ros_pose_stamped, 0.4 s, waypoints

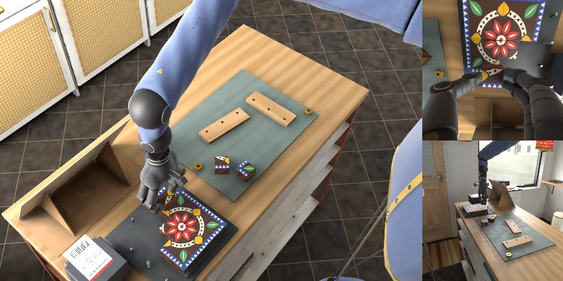R 711 32 106, 0 0 -100, 39 92 0, 39, tips 0 -32 176, 15 30 178, -15 30 178. Base. Camera 396 609 1189, 18 -58 -79, -95 -31 1
pose: {position: {x: 0.7107, y: 0.0323, z: 0.1059}, orientation: {x: -0.200, y: -0.980, z: 0.002, w: 0.001}}
gripper: {position: 0.0394}
thumb: {thumb_x: 0.0000, thumb_y: -0.0316, thumb_z: 0.1761}
index: {index_x: 0.0152, index_y: 0.0302, index_z: 0.1780}
middle: {middle_x: -0.0152, middle_y: 0.0304, middle_z: 0.1777}
base: {forward: 0.0000, left: 0.0000, turn_left: 0.000}

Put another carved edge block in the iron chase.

pose: {position: {x: 0.7275, y: 0.0985, z: 0.0956}, orientation: {x: -0.197, y: -0.980, z: 0.000, w: -0.003}}
gripper: {position: 0.0240}
thumb: {thumb_x: 0.0000, thumb_y: -0.0179, thumb_z: 0.1721}
index: {index_x: 0.0152, index_y: 0.0187, index_z: 0.1750}
middle: {middle_x: -0.0152, middle_y: 0.0189, middle_z: 0.1746}
base: {forward: 0.0000, left: -0.0001, turn_left: -0.001}
